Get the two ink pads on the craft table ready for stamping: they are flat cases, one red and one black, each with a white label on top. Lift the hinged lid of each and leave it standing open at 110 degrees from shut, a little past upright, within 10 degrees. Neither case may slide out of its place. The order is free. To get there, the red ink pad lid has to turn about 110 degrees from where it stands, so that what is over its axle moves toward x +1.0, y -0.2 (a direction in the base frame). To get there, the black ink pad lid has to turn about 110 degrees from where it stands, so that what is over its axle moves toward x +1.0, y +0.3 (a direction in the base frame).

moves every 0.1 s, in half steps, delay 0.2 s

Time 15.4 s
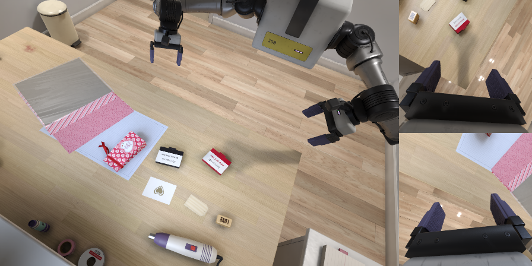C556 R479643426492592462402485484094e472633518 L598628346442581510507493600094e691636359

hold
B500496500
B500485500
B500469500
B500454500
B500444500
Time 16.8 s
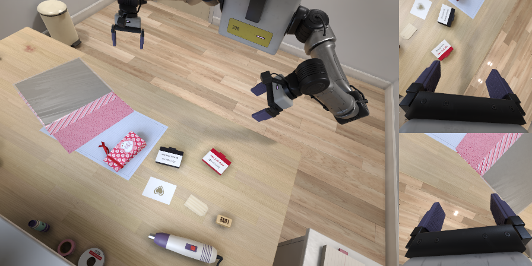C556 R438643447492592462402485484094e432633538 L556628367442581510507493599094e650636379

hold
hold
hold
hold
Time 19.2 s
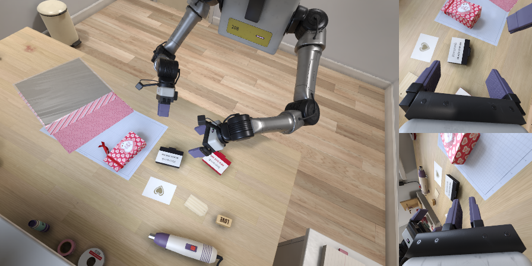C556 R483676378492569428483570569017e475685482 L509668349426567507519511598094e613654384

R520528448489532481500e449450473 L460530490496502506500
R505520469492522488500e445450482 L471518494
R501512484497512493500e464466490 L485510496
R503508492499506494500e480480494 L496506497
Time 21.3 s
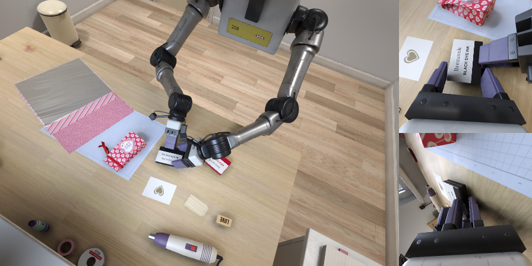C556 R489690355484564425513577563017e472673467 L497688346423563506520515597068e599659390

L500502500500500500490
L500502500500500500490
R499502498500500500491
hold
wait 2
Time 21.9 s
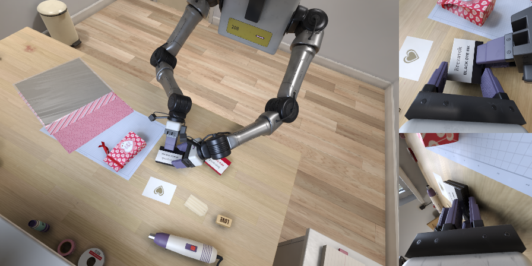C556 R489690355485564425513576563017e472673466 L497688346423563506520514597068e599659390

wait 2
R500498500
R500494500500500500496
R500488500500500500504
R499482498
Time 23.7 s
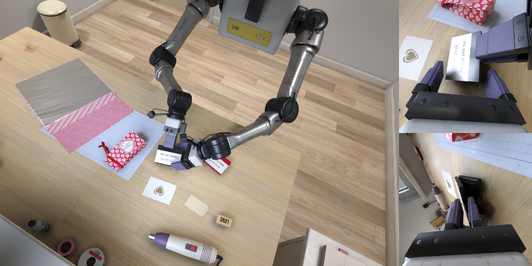C556 R489683353484564425513577563021e472670464 L497688346423563506520514597084e599659390

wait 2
R499504494 L506490499500500500510
R496506487 L517480499
R497496484 L530464497
R497482484 L538454495
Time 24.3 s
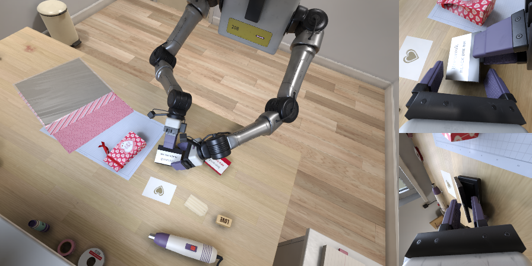C556 R489684352484564425513577563025e473670463 L498687346423563506520515597084e601659389

R498468481 L542444495
R494464474 L543444497
R491462462 L540448496
R491470453 L534456497
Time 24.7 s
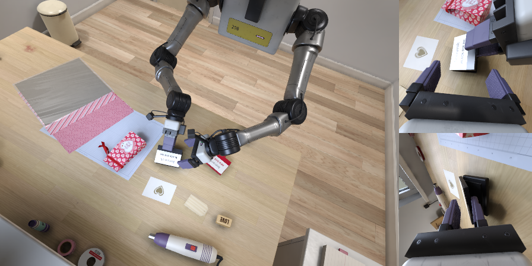C556 R488680349484564425513577563025e473666459 L505677345423564506520515597094e610657386

R488480448 L525468497
R488492448 L515480499
R490502452e519466465 L507490501
R491508458e514464469
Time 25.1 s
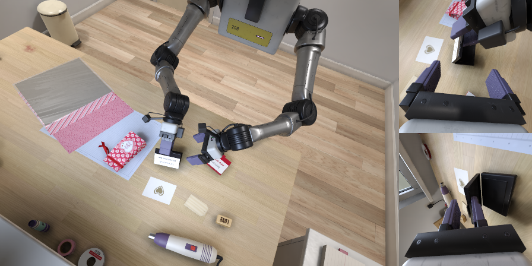C556 R486674339484564425513577563025e477660451 L512669344423564506520515597094e616655384

R493512466e510468475
R495512476e509476482
R498508487
hold
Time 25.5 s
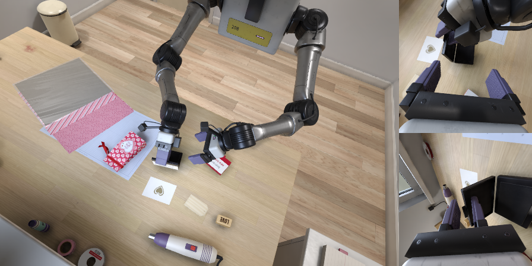C556 R484676331484564425513577563025e480653446 L512668344423563506520515597094e616655384

L500502500
hold
R499500503 L502500499502498499489
R502490513 L507502501508490503500
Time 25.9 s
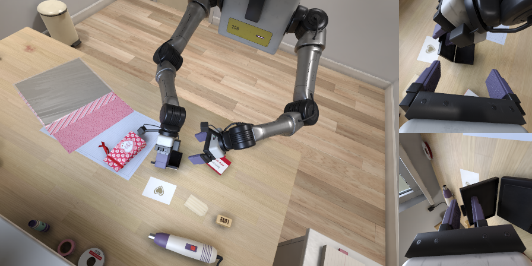C556 R484677330484564425513577563025e480653445 L512668344423563506520515597094e616655384

R506478526499496503512 L516504506517478507478
R516472532494474520500 L527510509528462513500e542542518
R525474534489450538523 L535510512536450516480e551550524
R534478535488436548500 L541512511544442517500
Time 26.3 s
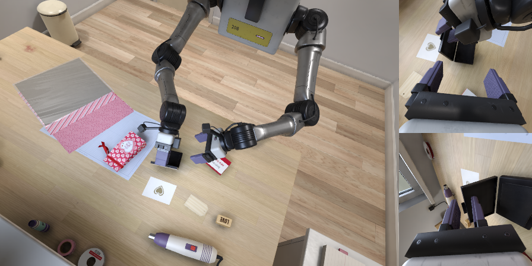C556 R485674333485563424510578562025e475655449 L514669345421561503509507599076e621659386

R542480533487434551522 L543510511547440520487
R549486528485432552500e450478530 L545514510549438519500
R554490525485434552515e457468521 L545514512547436520487
R556496524485434552500e463460511 L545514512547436520500
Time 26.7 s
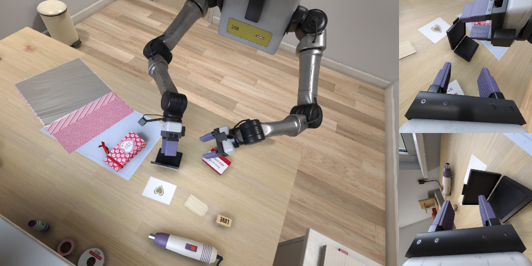C556 R492669340500553415458577548060e465653456 L523671347416552487470476592050e632669392

R558500523487434551514 L545514512550436521487e516566561
R559504521487434551500 L547514511550436521500
R560506520487434551514 L545516512549436519487
R562510519485434552500 L547518511547436520500
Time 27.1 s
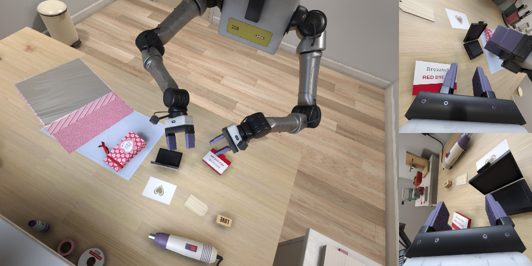C556 R504669345522549415418557511083e458644457 L533674349420549466441443558028e637682404

R561512517485434552500e502416468 L547518511547436520500
R561514515486436549500e513416463 L545520512546440518500
R554514512487440546500e522422463 L543518511544444517500
R553516510489444543500 L539520508541446516500
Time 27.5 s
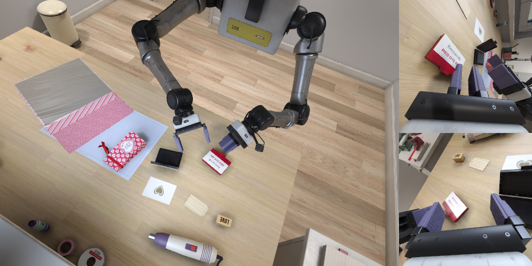C556 R517671349541552425409523466094e458629452 L543677352432553449436423507017e633692417

R551514509490448540500 L536520510538450515500e492512521
R540514510491460533500 L526516508530462512500e525490488
R529510504492472521500 L519510502520474508500e538482473
R515506499497484512500 L511508499513484505500e527484478
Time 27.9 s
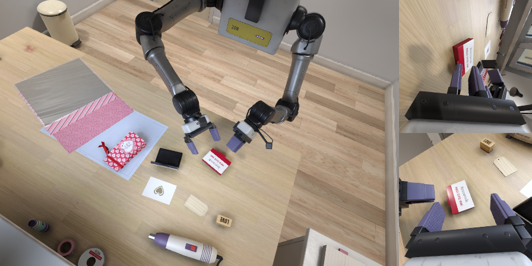C556 R527674351551560439426494433094e464624446 L550681354446561442451421463017e632695422

R509504500499490507500 L505508502508490503500e515490486
R504500503498494505500 L501504502505496502500e507494492
R501502502
L500500500500500500500
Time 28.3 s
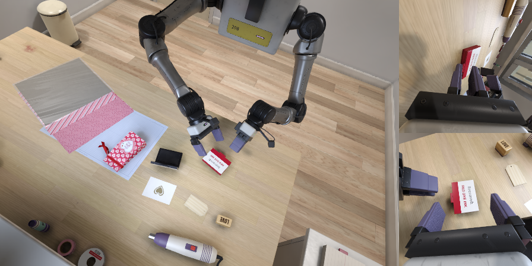C556 R530675351552563443435486425094e465625445 L553683354450564442458423452017e636693419

hold
L500500500
hold
R504508498 L494504496e503494492
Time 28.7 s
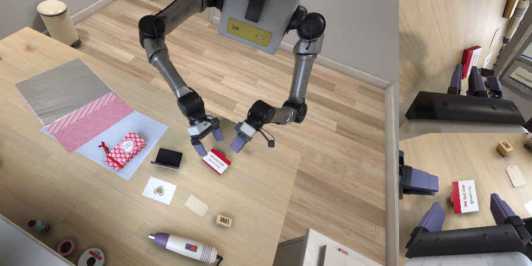C556 R530675351552563443435485425094e465625445 L553683354450564442458423451017e636693419

R506520495 L487510495e506490484
R507534492 L480518492e508484476
R505542493500500500488 L475524490e510478471
R505542496 L474526488e509476467
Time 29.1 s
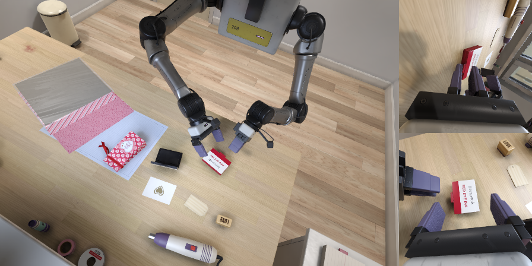C556 R531678350552563443435485425094e467628444 L551684353450564442458423451017e637691416

R501538497500500500482 L477524489e508476470
R499528498 L481516489e500484476
R500518500500500500460 L483510488e492490484
R500510500500500500460 L488504488e489496492
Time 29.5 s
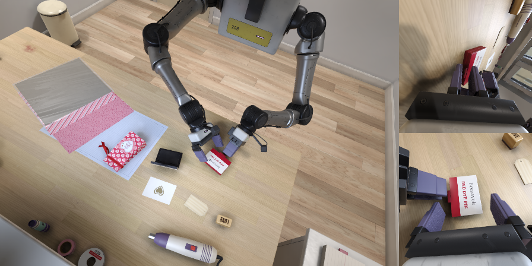C556 R531686349552563443435485425088e469633444 L546689351450564442458423451017e638687411

R500504500500500500460 L491502491
R500502500500500500490
R500502500500500500490 L499500498
R500502500500500500490
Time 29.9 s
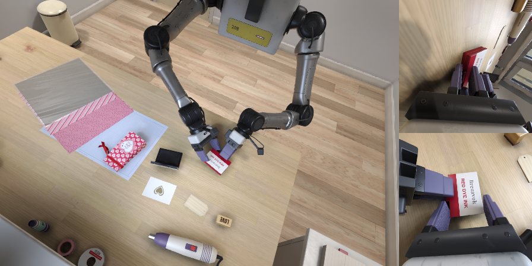C556 R531688349552563443436485425068e470634444 L544690349450564442458423451017e637686410

L500500500500500500491
hold
hold
hold
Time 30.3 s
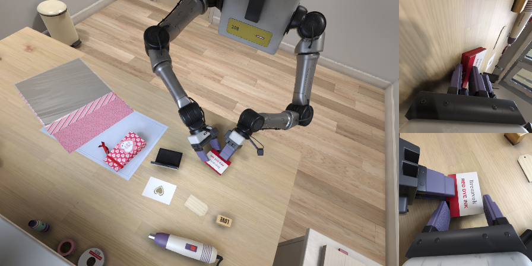C556 R531688349552563443435486425068e470634444 L544690348450564442458423451017e636686409

hold
hold
hold
L498494501502500499497
L498488501
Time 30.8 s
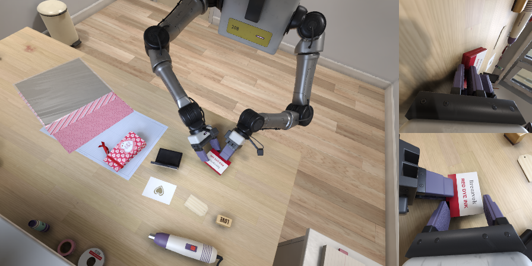C556 R531688349552563443435486425068e470634444 L544690349450564442458423452010e637686410

L497482499
L498482496500500500504
L496482497
R503502501501500502515 L496480495
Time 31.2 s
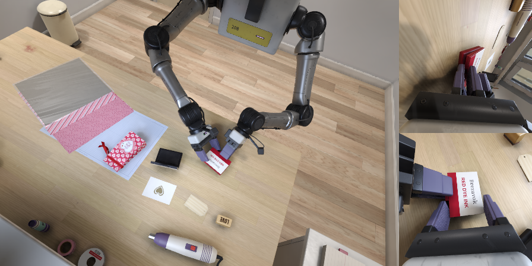C556 R531688349552563443435486425069e469634444 L543688348450564442458423452008e636686408

L496480495
L496482495
L496486495
L498494496500500500512
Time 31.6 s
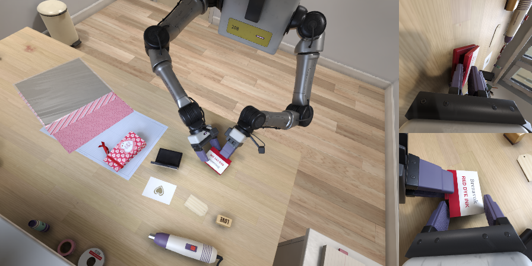C556 R531688349552564443435486425074e470634444 L543684348450564442458423452014e635684407

hold
L500500500
hold
hold
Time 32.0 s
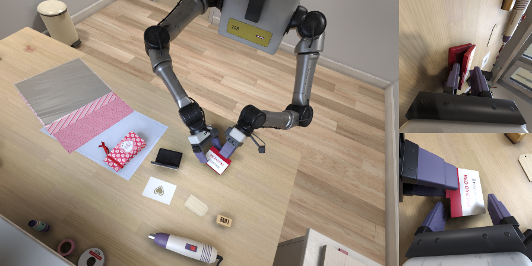C556 R531688349552564443435486425084e470634444 L542683347450564442458423452026e634684406

hold
R495490504500500500510 L496504495
R490478511 L491508491
R479464521 L489496487
R473452526 L488480488
R471446532 L486466485
R471444532 L483464479
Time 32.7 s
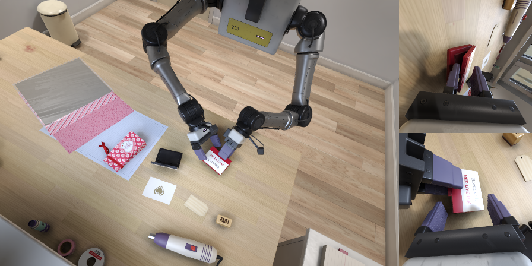C556 R529683352552564443435486425091e464628447 L541683346450564442458423452026e632683405

R473448531 L476464469
R476456525 L469470464
R484468519 L466480461
R490480511 L465492459
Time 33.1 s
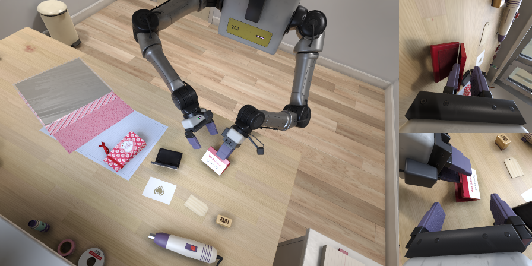C556 R523672359552564443435486425094e456621452 L537676341450564442458424451026e625679400

R496490506 L467502463
L471510467
L479512475
L484512481
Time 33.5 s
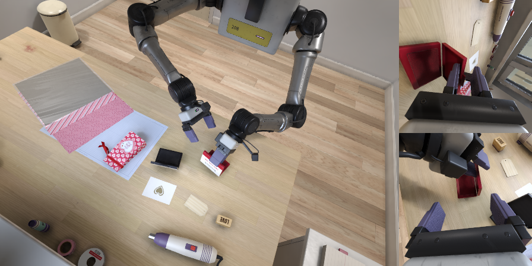C556 R521668361552564443435486425094e454619454 L530675333450564442458424452026e618675397

L491508491
hold
hold
hold
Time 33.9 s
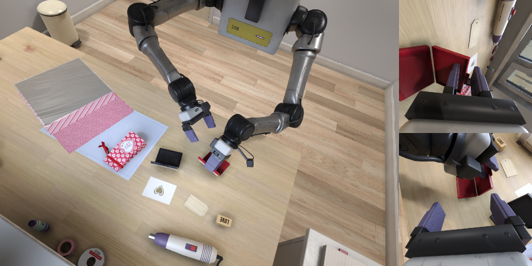C556 R521668361552564443435486425094e454619454 L527677329450564442458423452026e615674397

hold
R497494504 L509490509e513498496
R493488508 L519476522500500500529
R490480511 L534464539
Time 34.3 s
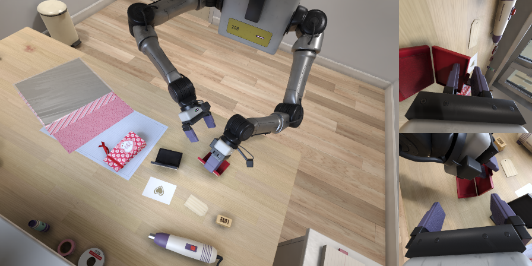C556 R521668361552564443435486425094e454619454 L527676330450564442458423452026e616674397

R487474515 L546456554500500500540
R485470516 L553452561500500500540
R484470517 L555448564500500500540
R485472516 L551452560500500500540
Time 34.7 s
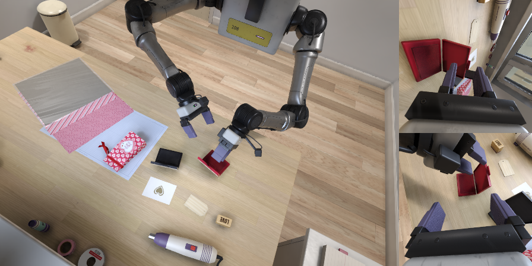C556 R518663364552564443435486425094e451616457 L536668340450564442458423452044e624676398

R487476515 L545458552502500499540
R491484509 L533470537
R494490505 L523478525
R497494504 L511490513
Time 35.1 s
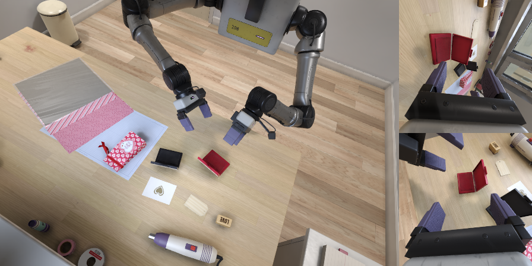C556 R516658367552564443435486425094e448614460 L545659350450565442458424451080e631677398

L504496505
hold
R499500498
hold
hold
